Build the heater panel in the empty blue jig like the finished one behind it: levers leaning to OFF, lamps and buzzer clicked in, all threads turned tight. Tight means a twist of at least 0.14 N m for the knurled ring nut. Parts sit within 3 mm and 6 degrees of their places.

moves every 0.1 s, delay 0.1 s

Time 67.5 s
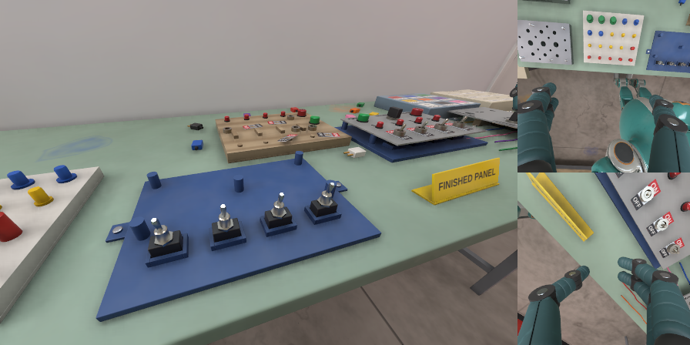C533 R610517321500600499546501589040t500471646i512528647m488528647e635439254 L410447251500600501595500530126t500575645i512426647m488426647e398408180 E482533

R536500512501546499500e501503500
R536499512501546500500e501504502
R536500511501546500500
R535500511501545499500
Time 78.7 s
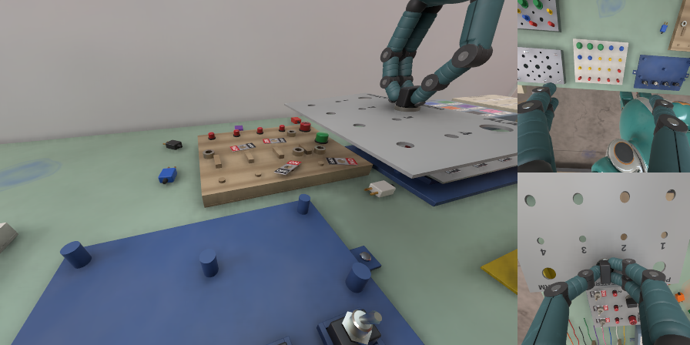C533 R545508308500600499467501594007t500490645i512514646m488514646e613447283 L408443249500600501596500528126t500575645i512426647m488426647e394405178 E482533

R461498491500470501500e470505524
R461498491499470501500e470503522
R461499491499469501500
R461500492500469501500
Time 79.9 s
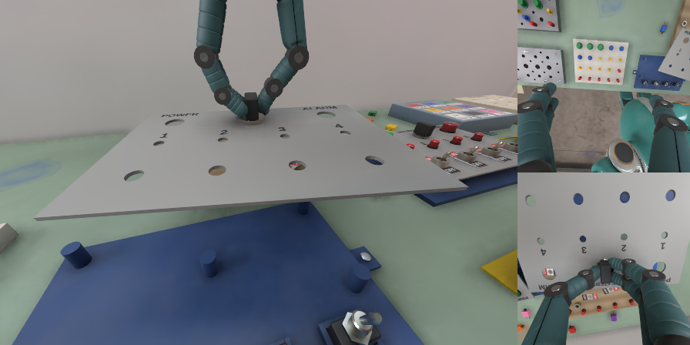C533 R495508298500600499401499485007t500490645i512514646m488514646e568453305 L408444249500600501596500528126t500575645i512426647m488426647e394405178 E482533

R488499497500490501500
R494499498
R498499499499499500500
hold
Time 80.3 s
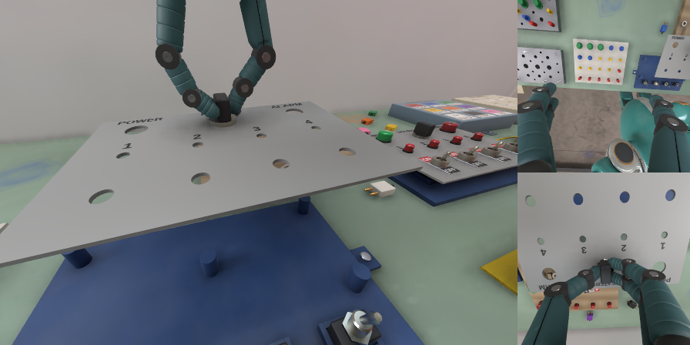C533 R490508296499600499404499472007t500490645i512514646m488514646e564454305 L408444249500600501596500528126t500575645i512426647m488426647e394405178 E482533

hold
hold
hold
R501499500
hold
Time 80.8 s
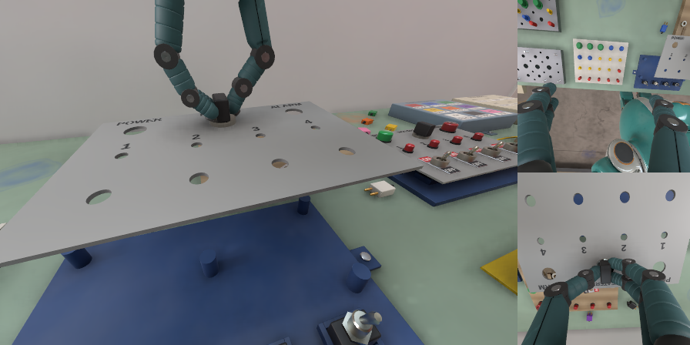C533 R490508297499600499404499472007t500490645i512514646m488514646e564454305 L408444249500600501596500528126t500575645i512426647m488426647e394405178 E482533

hold
hold
B496502500
B485507500
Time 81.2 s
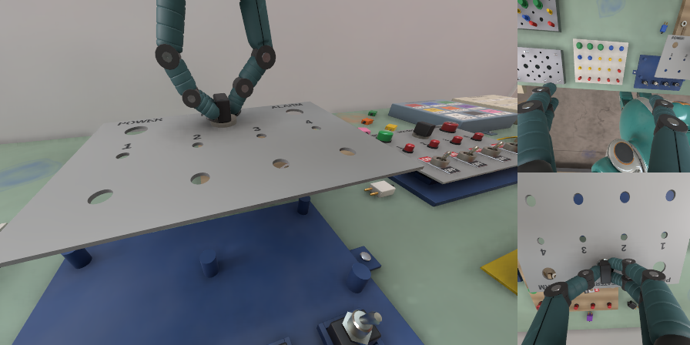C533 R490508297499600498404499472007t500490645i512514646m488514646e565454305 L408444249500600501596500528126t500575645i512426647m488426647e394405178 E482533

R500499498500500499500 B471513499
Rt500534477i500468481 B460518499
B458519499
B464517500
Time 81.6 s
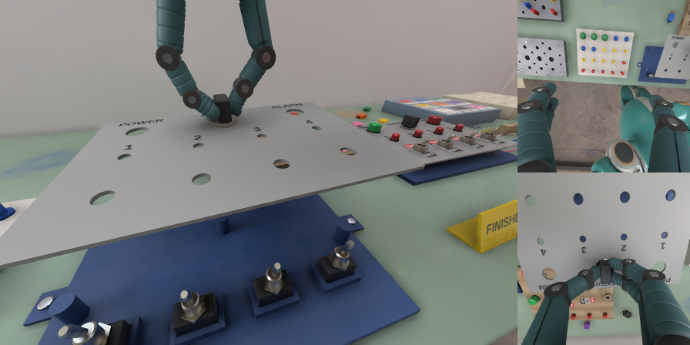C533 R492510296500600499405500470007t500490645i512514646m488514646e566455308 L410445247500600501595500530126t500575645i512426647m488426647e398407176 E482533

B476511500
hold
hold
hold
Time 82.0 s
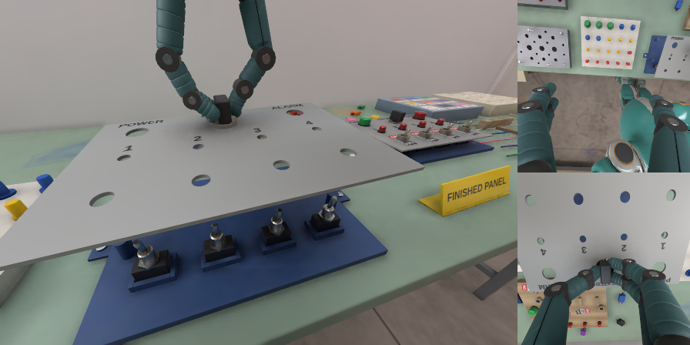C533 R493512301500600499405500470007t500490645i512514646m488514646e566457311 L411447251500600501595500530126t500575645i512426647m488426647e399408180 E482533

hold
hold
hold
hold
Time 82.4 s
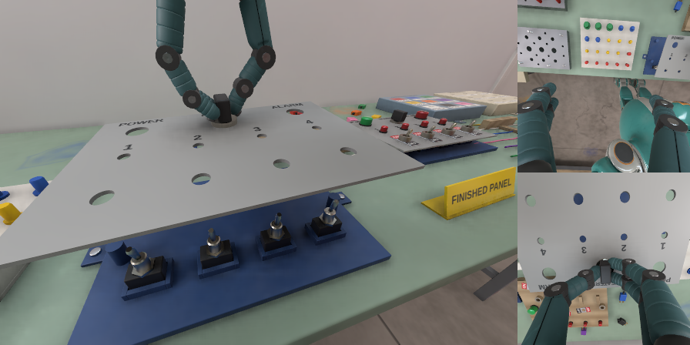C533 R490512300500600499405500470007t500490645i512514646m488514646e564457310 L408447250500600501595500530126t500575645i512426647m488426647e396408179 E482533

hold
hold
hold
R500501499499500500500
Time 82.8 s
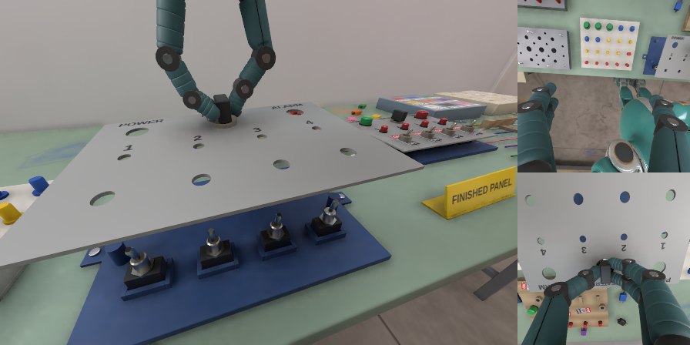C533 R490512300500600499405500470007t500490645i512514646m488514646e564457310 L408447250500600501595500530126t500575645i512426647m488426647e396408179 E482533

R500505500498500500500
R500510500497500500500
R500514500497500501500
R500516500496500501500
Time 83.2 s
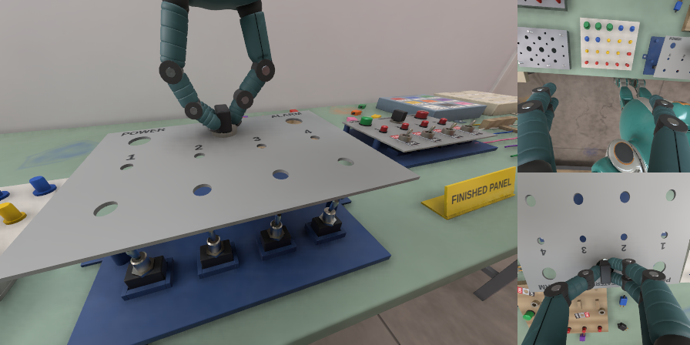C533 R490516300499600496405498470007t500490645i512514646m488514646e564460310 L408447250500600501595500530126t500575645i512426647m488426647e396408179 E482533

R500515500496500501500
R500511500497500501500
R500506500498500500500
R500502500
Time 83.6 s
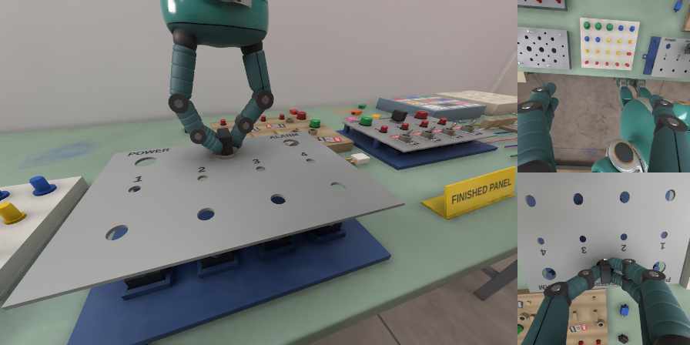C533 R490522300498600491405496470007t500490645i512514646m488514646e565464310 L409447250500600501595500530126t500575645i512426647m488426647e396408179 E482533

R500500499
hold
Rt500534478i500467480
R500499500
R500500501
R500502503
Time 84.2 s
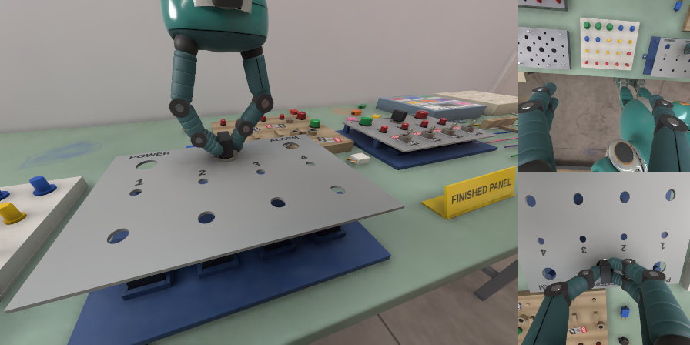C533 R490522300499600491405496470007t500490645i512514646m488514646e565465310 L409447250500600501595500530126t500575645i512426647m488426647e396408179 E482533

R500504503
R500505502
R500504501
R500504500
